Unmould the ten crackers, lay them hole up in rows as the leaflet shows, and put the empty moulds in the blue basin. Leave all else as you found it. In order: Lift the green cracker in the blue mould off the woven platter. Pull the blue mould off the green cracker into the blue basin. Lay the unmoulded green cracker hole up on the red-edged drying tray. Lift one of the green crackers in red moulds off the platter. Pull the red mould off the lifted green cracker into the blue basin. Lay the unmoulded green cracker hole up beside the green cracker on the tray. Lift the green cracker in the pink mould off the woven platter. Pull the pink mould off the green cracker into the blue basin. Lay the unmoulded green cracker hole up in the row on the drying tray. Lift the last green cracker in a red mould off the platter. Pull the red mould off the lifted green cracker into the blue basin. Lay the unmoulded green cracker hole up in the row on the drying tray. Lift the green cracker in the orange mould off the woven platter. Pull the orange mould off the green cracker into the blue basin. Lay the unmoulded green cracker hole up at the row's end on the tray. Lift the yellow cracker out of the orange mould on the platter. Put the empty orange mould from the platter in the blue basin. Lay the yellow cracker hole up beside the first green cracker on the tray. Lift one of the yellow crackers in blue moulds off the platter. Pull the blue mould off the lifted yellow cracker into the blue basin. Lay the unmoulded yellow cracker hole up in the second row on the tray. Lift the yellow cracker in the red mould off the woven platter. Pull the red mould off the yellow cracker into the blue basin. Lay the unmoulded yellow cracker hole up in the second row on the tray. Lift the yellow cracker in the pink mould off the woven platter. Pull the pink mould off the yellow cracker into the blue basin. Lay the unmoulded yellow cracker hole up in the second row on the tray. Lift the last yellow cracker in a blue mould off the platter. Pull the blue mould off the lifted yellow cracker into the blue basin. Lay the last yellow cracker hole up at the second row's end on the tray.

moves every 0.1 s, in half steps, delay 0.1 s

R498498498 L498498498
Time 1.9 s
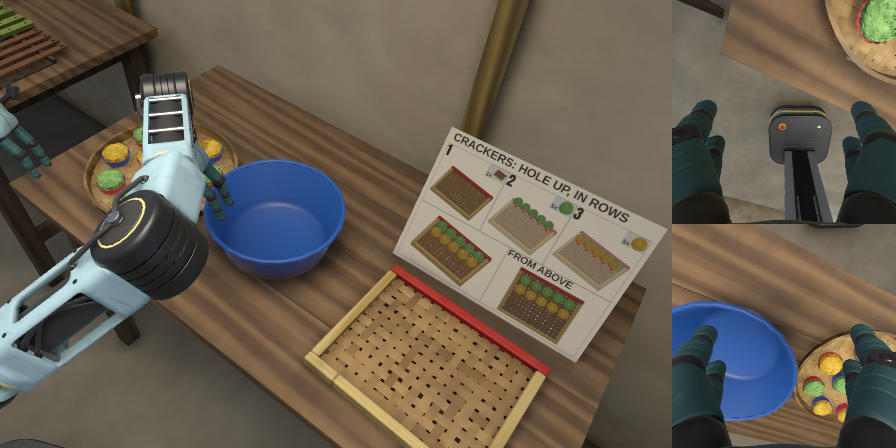C548 R448670414500600500403500523112t519434631i519566631m481566631r481434631e460609338 L348688452500600500597500477112t519566631i519434631m481434631r481566631e285631407

B503499499
B509495496
B518489492
B528483488
B537478485
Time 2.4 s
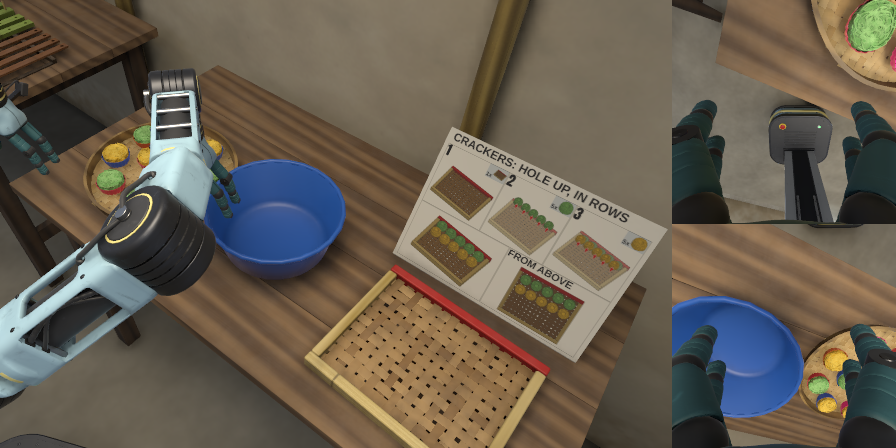C548 R453670416500600500403500524112t519434631i519566631m481566631r481434631e463609340 L354687456500600500597500476112t519566631i519434631m481434631r481566631e290631411

B543474482
B548471480
L500498496 B552469479
B554467478
B553467478
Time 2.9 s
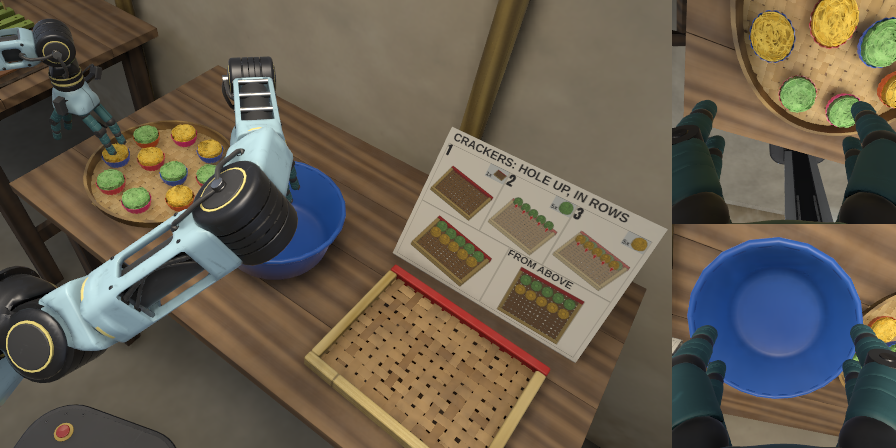C548 R484670430500600500405500532112t519434631i519566631m481566631r481434631e489609354 L388688477500600500595500468112t519566631i519434631m481434631r481566631e322631439

B552468478
B548471479
B544474481
B537478485
B529482488
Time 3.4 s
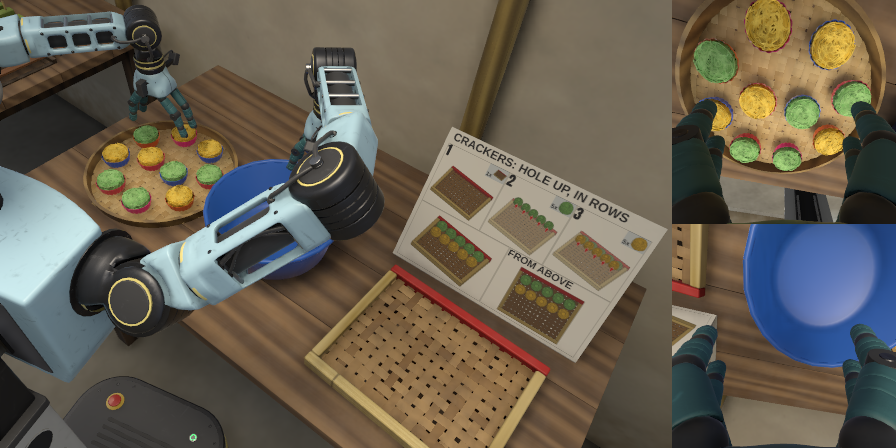C548 R511671439500600500407500538112t519434631i519566631m481566631r481434631e509609361 L419688493499600500593500462112t519566631i519434631m481434631r481566631e347631457

B520487492
B511493495
hold
hold
hold
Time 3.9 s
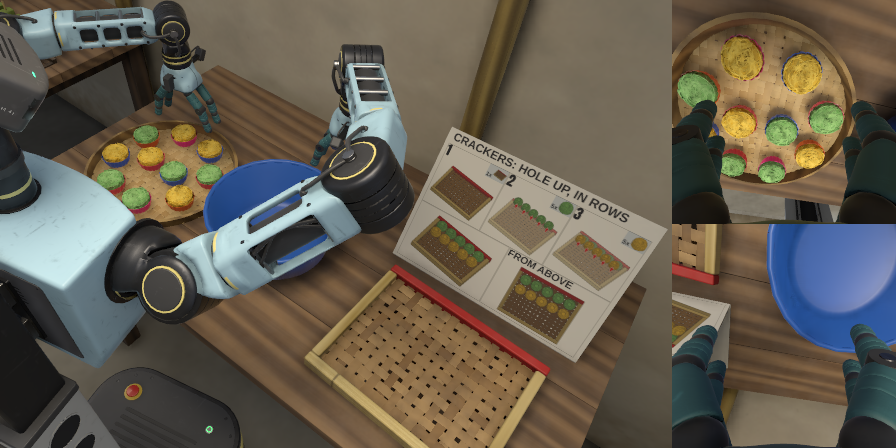C548 R520670442500600500408500540112t519434631i519566631m481566631r481434631e518609365 L429688497500600500592500460112t519566631i519434631m481434631r481566631e358631465

hold
hold
hold
hold
hold
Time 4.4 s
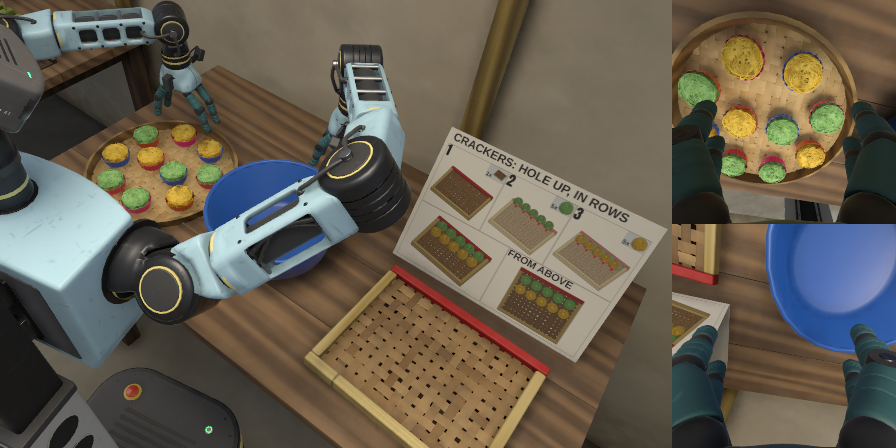C548 R520671442500600500408500540112t519434631i519566631m481566631r481434631e518609365 L428688497500600500592500460112t519566631i519434631m481434631r481566631e359631465

hold
hold
L493508488500504500500t500494500i500506500m500506500r500494500
L486516475500510500500t500488500i500512500m500512500r500488500
L477530458500518500500t500488500i500512500m500512500r500488500
L470540446500524500500t500489500i500511500m500511500r500489500
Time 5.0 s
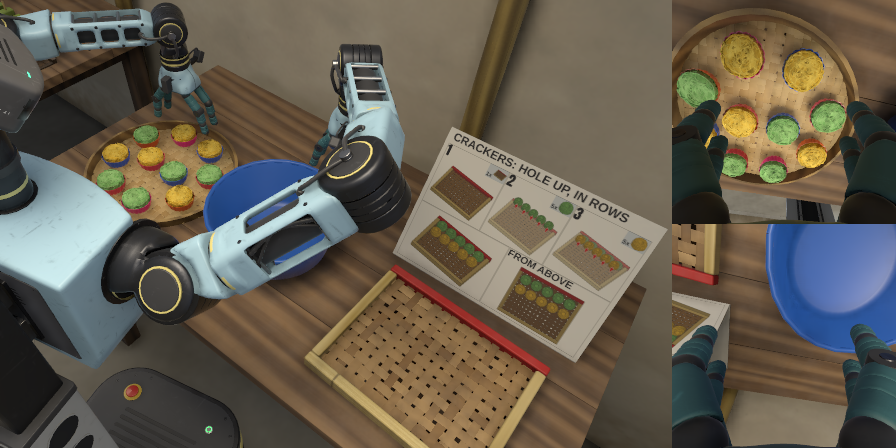C548 R520671442500600500408500540112t519434631i519566631m481566631r481434631e518609365 L428689496500600500591500458104t519560631i519439631m481439631r481561631e357632465

L465558438500528500500t500489500i500511500m500511500r500489500
L463572435500530500500t500489500i500511500m500511500r500489500
L467574440498526498500t500495500i500506500m500506500r500494500
L474564452498520498500t500492500i500514500m500514500r500486500
L484542469t500497500i500503500m500503500r500497500
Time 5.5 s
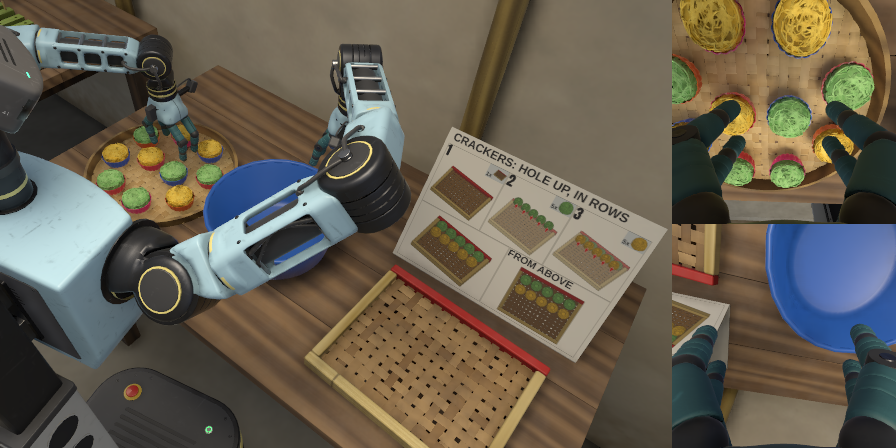C548 R519670442500600500408500540112t519434631i519566631m481566631r481434631e518609365 L421701484500600501581501442072t519543631i519455631m481455631r481545631e347636465

Lt500496500i500505500m500505500r500495500
Lt500500499i500499500m500499500r500501500
L498500498
Lt500501500
hold
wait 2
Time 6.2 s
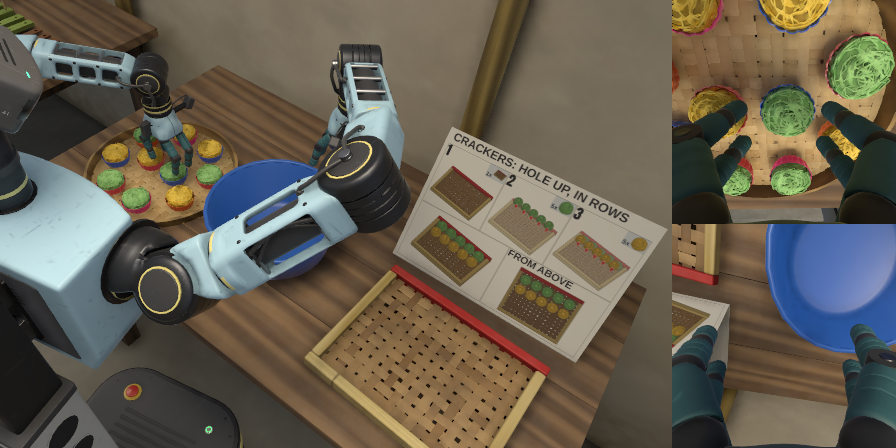C548 R519670442500600500408500540112t519434631i519566631m481566631r481434631e518609365 L419706480500600500578500438063t519540631i519460632m481460632r481540632e345638465

L498498498
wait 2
R500498496
R503498490502496502500
R508500477505488508500e504498478
R513502463509480513500e507496455
R516506447516470521500e507496435 L498498498
R511512437524462528500e512504415
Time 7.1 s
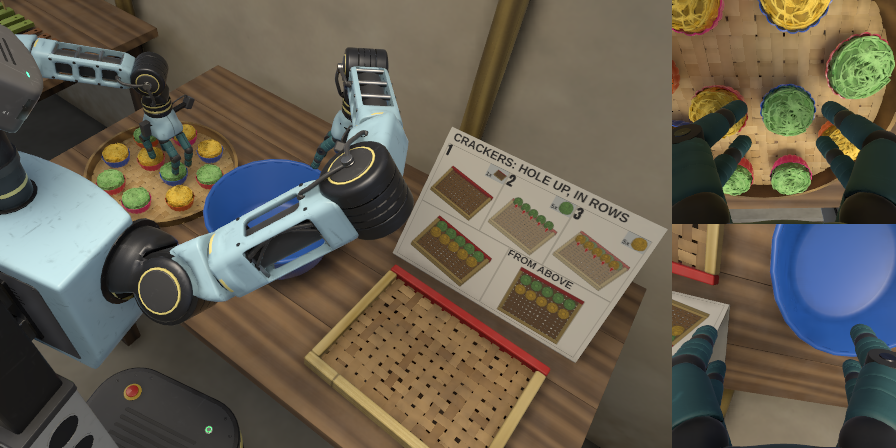C548 R521671439496600502406496535112t519434631i519566631m481566631r481434631e519609361 L419706480500600500578500438063t519540631i519460632m481460632r481540632e345638465

R499518432533452536500e512518401
R479526435545446543500e514534395
R452530446560440546500e512550393
R421530464574436549500e512570401
R391522486588436547500e514588417
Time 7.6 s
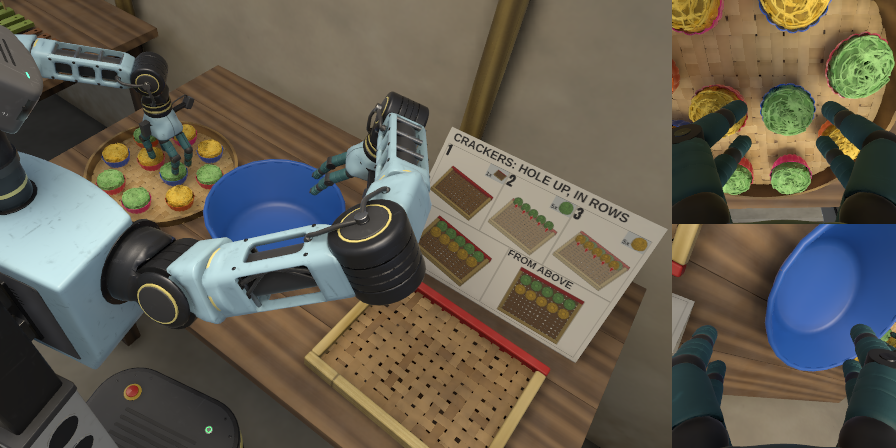C548 R519675427467592522406467497112t519434631i519566631m481566631r481434631e521613340 L419706480500600500578500438063t519540631i519460632m481460632r481540632e345638465

R364508506596438545500e515600439
R345492520599444541500e515606461
R335474525599450537500e515606485
R335462525593456533500e516600503
R345454520584462528500
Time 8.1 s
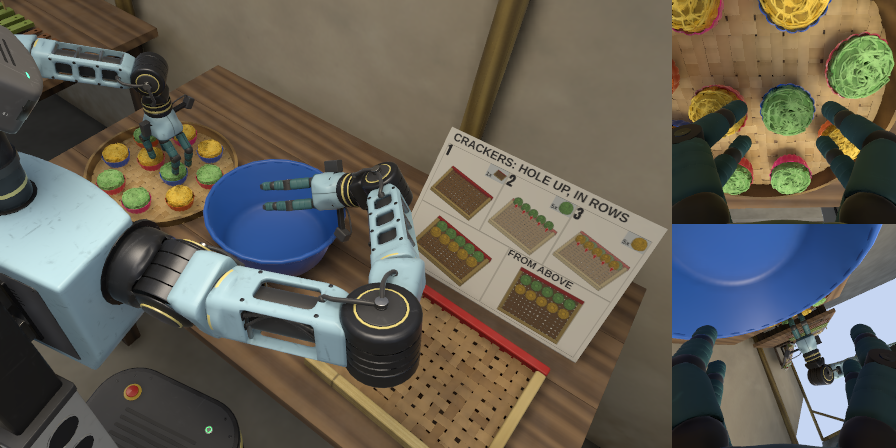C548 R491675428428549548433466434112t519434631i519566631m481566631r481434631e524633327 L419706480500600500578500438063t519540631i519460632m481460632r481540632e345638465

R364454510570470523500
R388458505555478516500e510554529
R416466498541486511500e508534523
R448478496525490506500e503522518
R474490496512496503500e503510510
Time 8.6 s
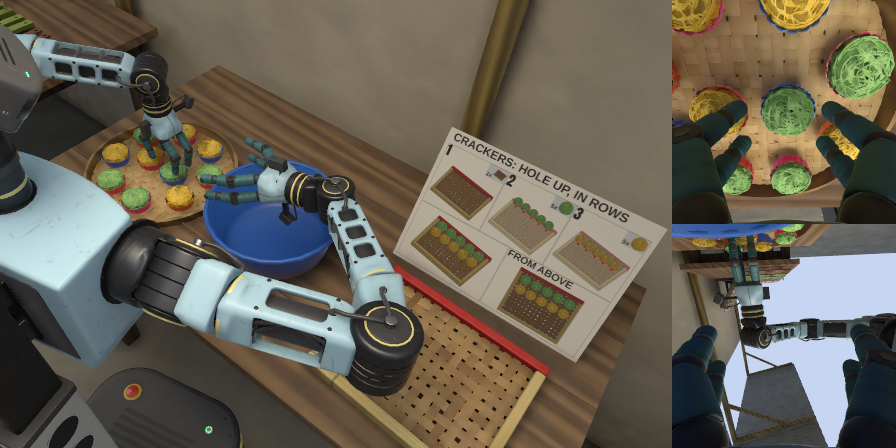C548 R463665431412513547453496412112t519434631i519566631m481566631r481434631e526647331 L419706480500600500578500438063t519540631i519460632m481460632r481540632e345638465

hold
hold
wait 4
R498498498
R496498496
hold
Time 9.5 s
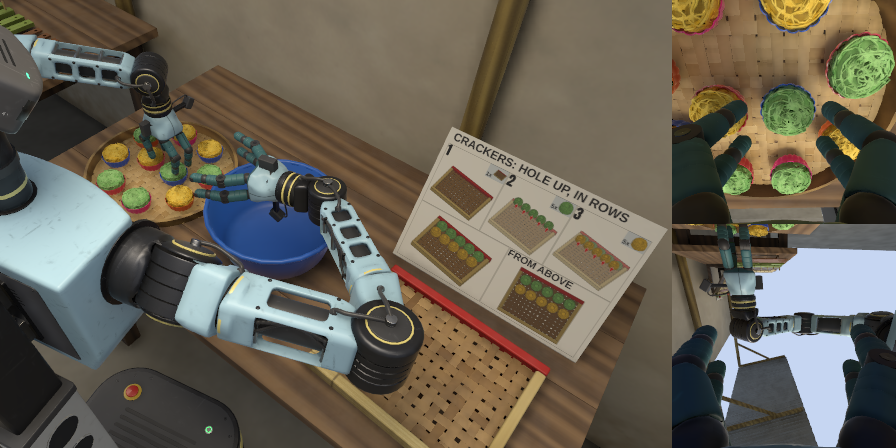C548 R460664431411509546454500411112t519434631i519566631m481566631r481434631e527648332 L419706480500600500578500438063t519540631i519460632m481460632r481540632e345638465

hold
hold
Lt500499500
L498502498t500495500i500504500m500504500r500496500
L500506498
L500510498t500495500i500504500m500504500r500496500
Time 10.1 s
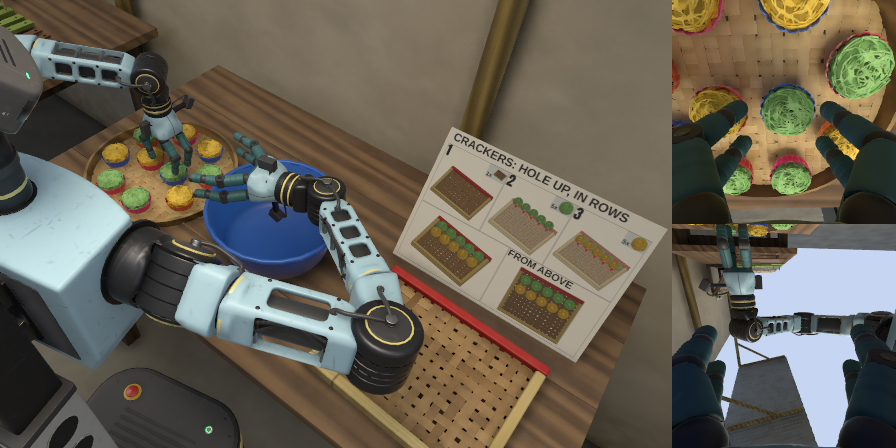C548 R460664431411509546454500411112t519434631i519566631m481566631r481434631e526648332 L419706480500600500578500438059t519537631i519462632m481462632r481538632e345638465

L502512498t500495500i500505500m500505500r500495500
L500514500i500505500m500505500r500495500
L500514498t500496499i500506499m500506499r500494499
L498514498t500489497i500517496m500517496r500483496
L498514498t500499500i500501500m500501500r500499500
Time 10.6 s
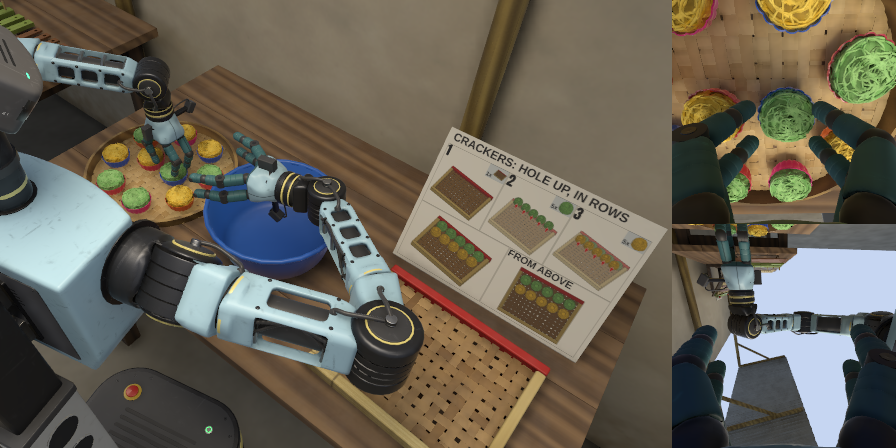C548 R460664431411509546454500411112t519434631i519566631m481566631r481434631e526648332 L420709480500600500578500438045t519531631i519469631m481469631r481531631e345639466

L498514500t500503501
L498514500i500493501m500493501r500507501
L498514500
L498514498
L498514498
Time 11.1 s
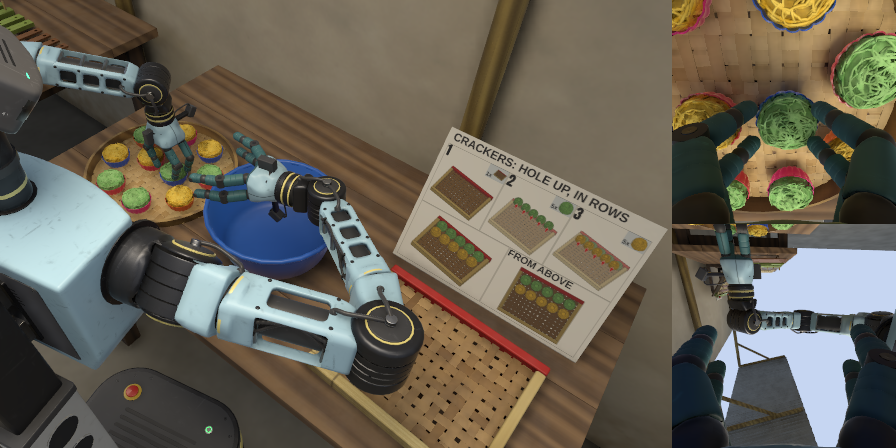C548 R460664431411509546454500411112t519434631i519566631m481566631r481434631e526648332 L420712480500600500578500438046t519531631i519469631m481469631r481531631e346641466

L498514498
L498512498
hold
L498498498
hold
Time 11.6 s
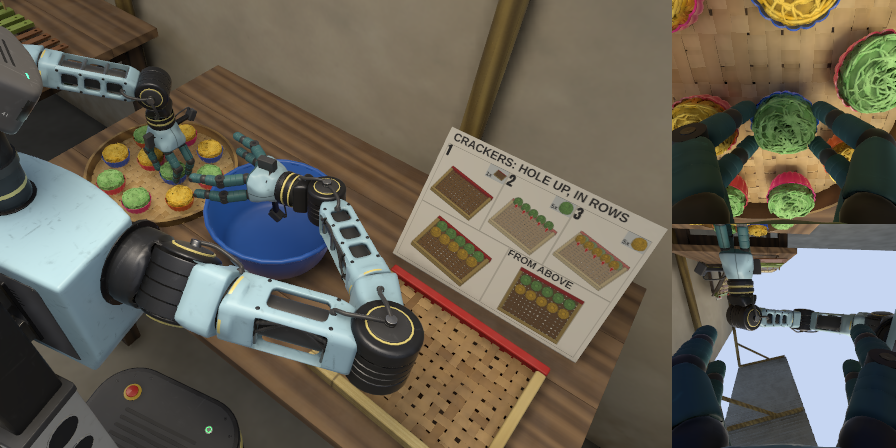C548 R460664431411509546454500411112t519434631i519566631m481566631r481434631e526648332 L419714480500600500578500438047t519531631i519468631m481468631r481531631e346642466

hold
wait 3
Lt500498500i500502500m500502500r500498500
L498496500502502502500t500495500i500505500m500505500r500495500
hold
Lt500495500i500505500m500505500r500495500
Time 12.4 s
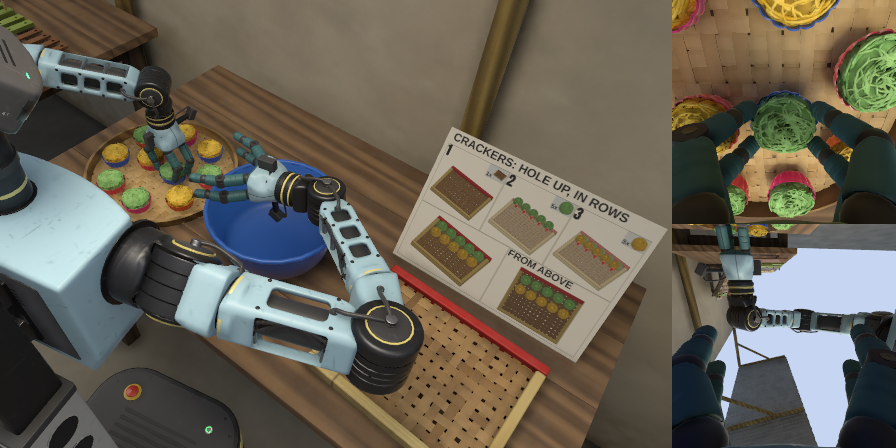C548 R460664431411509546454500411112t519434631i519566631m481566631r481434631e526648332 L419714480500600500578501437041t519528631i519471631m481471631r481529631e346641466

L500498498500500500500t500498500i500503500m500503500r500498500
Lt500495498i500508498m500508498r500493498
Lt500492498i500513497m500514497r500487497
Lt500492498i500514497r500487497
Li500513497m500513497
hold
Rt500512500i500488500m500488500r500512500 L498490498i500512497
R496500498 L496476498498500496500
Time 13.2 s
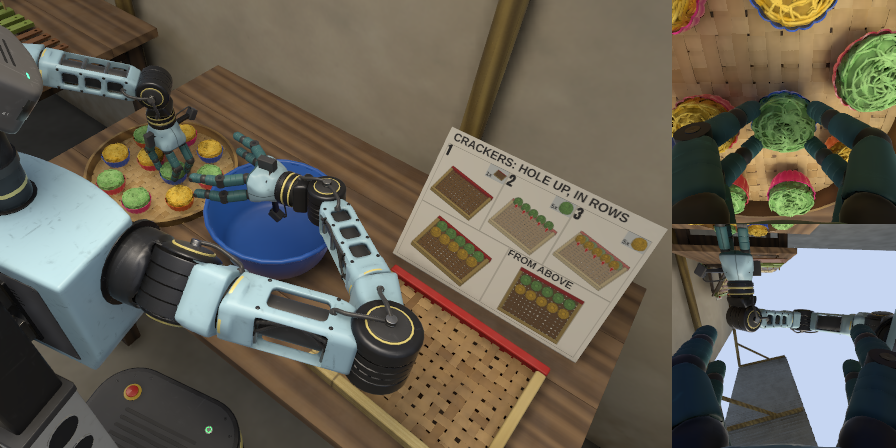C548 R460664431411509546454500411112t519434631i519566631m481566631r481434631e526648332 L420714480499600500578501437038t519527631i519473631m481473631r481527631e346641466

R496502500t500511500i500489500m500489500r500511500 L498452496493498490500
R494502500t500510499i500490499m500490499r500510499 L500428494489498481500
R494504500t500511500i500490500m500490500r500511500 L505420486482496471500
R492504501t500511500i500489500m500489500r500511500 L510428475477496464500
R492504501t500511500i500489500m500489500r500511500 L515442465473496460500
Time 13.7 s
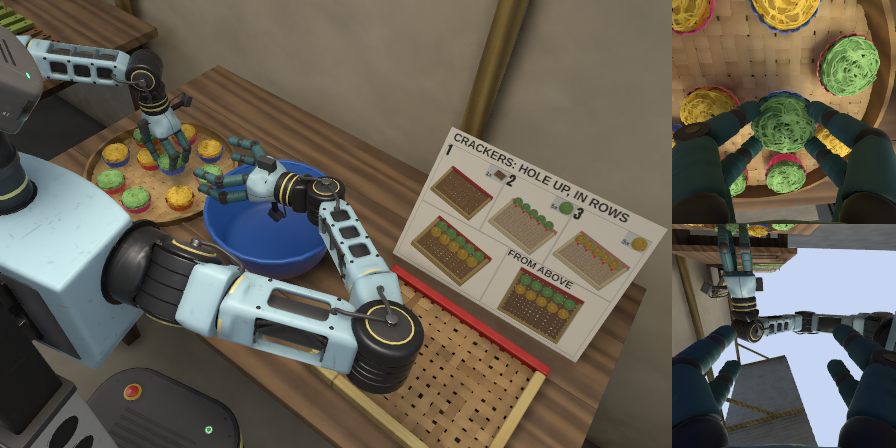C548 R460665431411509546454500411080t519453631i519549631m481549631r481451631e527648332 L420704479509599495578490439038t519527631i519473631m481473631r481527631e341639465

R492504501t500504500i500491500m500491500r500504500 L519450460473496458500
R494504500t500504500i500496500m500496500r500504500 L519454458473496458500
R494504500i500497500m500497500r500503500 L517456457473496458500
R494504500t500510498i500487498m500487498r500515498 L517458455473496458500
R494504500t500503499i500496499m500496499r500504499 L517458455473496456500
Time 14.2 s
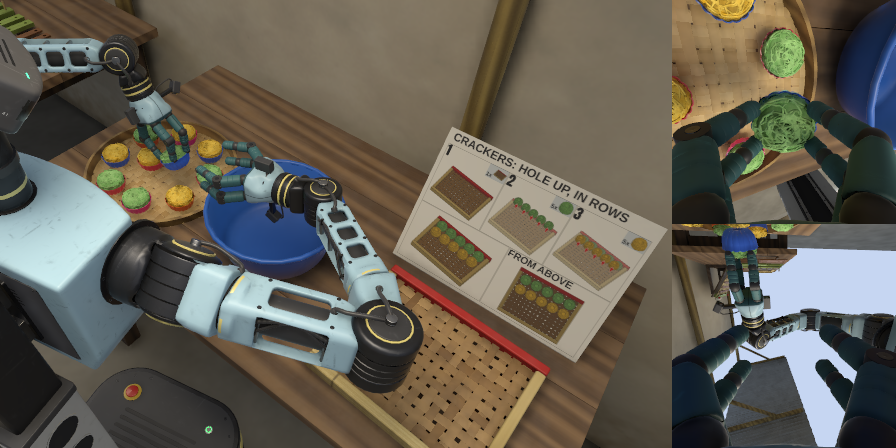C548 R458666432411509545454500411060t519463631i519538631m481538631r481461631e527650333 L425692471537590477572457446038t519527631i519473631m481473631r481527631e330642462

R494504502t500498500i500501500m500501500r500499500 L517458455473494456500
R494502502 L516460453473494456500
R492502501 L514460453473496458500
R492500501r500499500 L514460453473496458500e466522481
R492498501 L516460453473496458500
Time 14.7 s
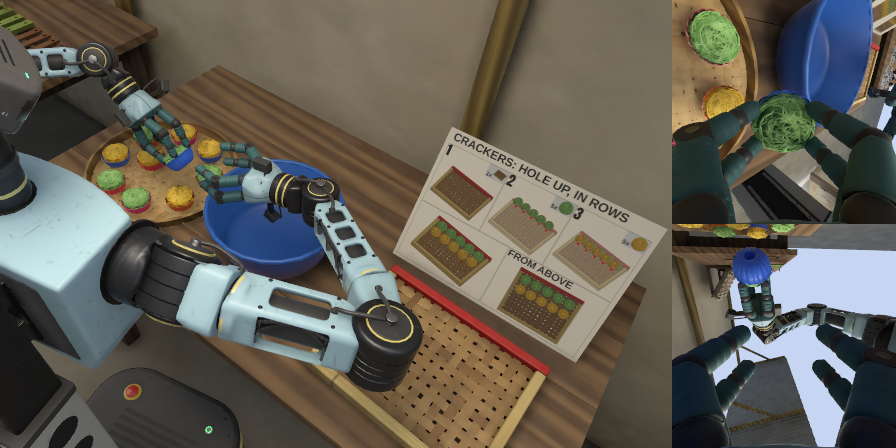C548 R457667432411509546454500411056t519463631i519536631m481536631r481464631e527651334 L429683461563569464556427460038t519527631i519473631m481473631r481527631e321647458

R492496501 L516460453473496458500
R492496501 L516462453473496458500
R492496501 L516462453473496458500
R494496502 L518462452473496458500
R494498502 L520462452473496456500
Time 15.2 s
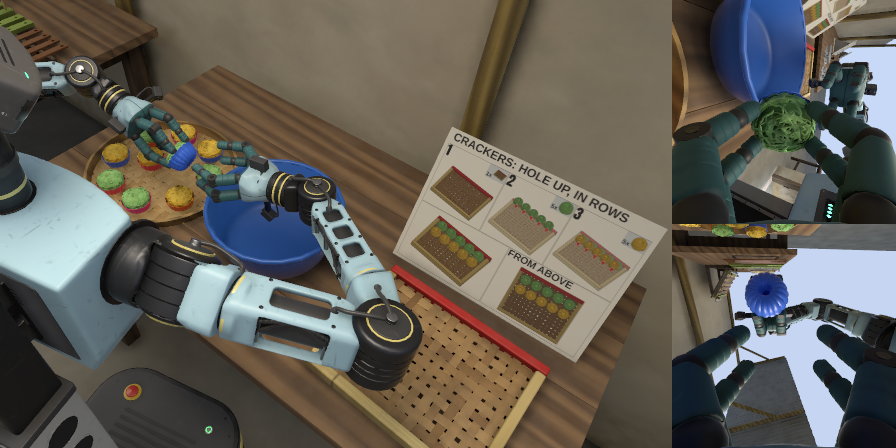C548 R456666433411509546454500411057t519463631i519536631m481536631r481463631e527652335 L433674451581539455532408477038t519527631i519473631m481473631r481527631e315653454

R494498502 L525468454473496456500
R492498501 L533476457473494456500
R492496501 L537486465475496462500
L538492471477496468500
R496498500 L529496482484498477500
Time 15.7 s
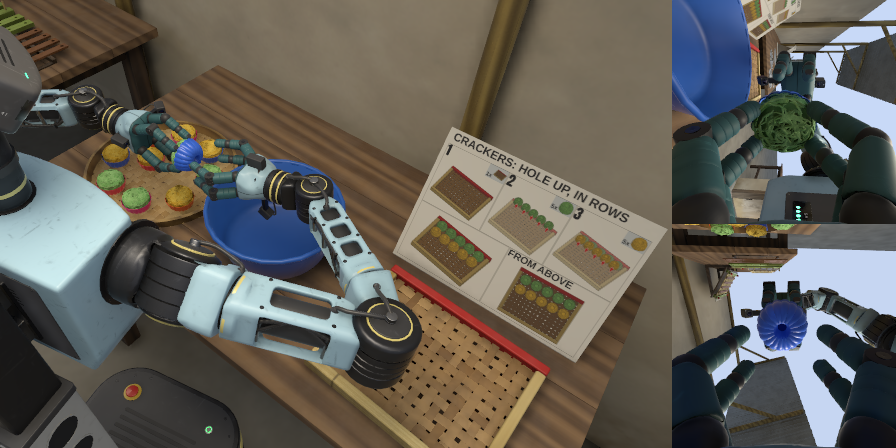C548 R455666433411509546454500411057t519463631i519536631m481536631r481463631e527652336 L439667442589504454502400497038t519527631i519473631m481473631r481527631e316664452

hold
hold
hold
hold
hold
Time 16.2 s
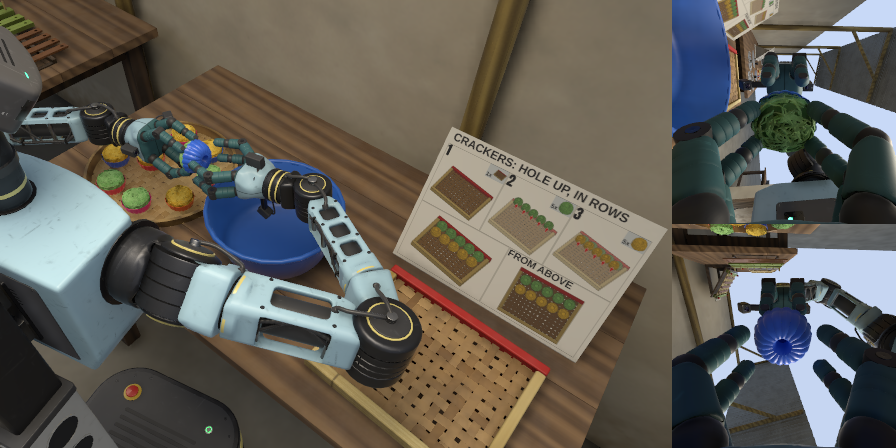C548 R454666434411509546454500411057t519463631i519536631m481536631r481463631e527653336 L443667440589492455493400504038t519527631i519473631m481473631r481527631e319671451

hold
L500500496
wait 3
R479502508t500505500i500495500m500495500r500505500
R459504517
R461502515t500505500i500495500m500495500r500505500 L498498498
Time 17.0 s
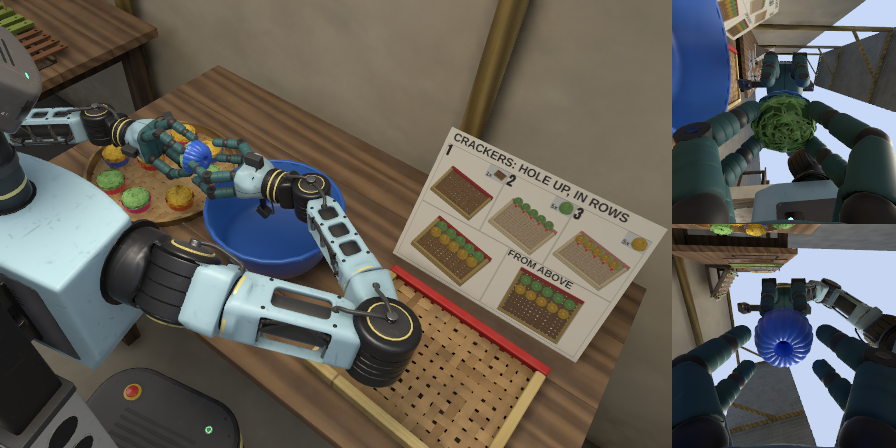C548 R453666434411509546454500411053t519466631i519534631m481534631r481465631e527653337 L443667439589492455493400504038t519527631i519473631m481473631r481527631e319671451

R477500510t500505500i500495500m500495500r500505500
Rt500500501i500495500m500495500r500505500
R496500498500498500500t500501500i500497500m500497500r500502500
Rt500505499i500493499m500492499r500507499
Rt500510498i500488497m500488497r500512497
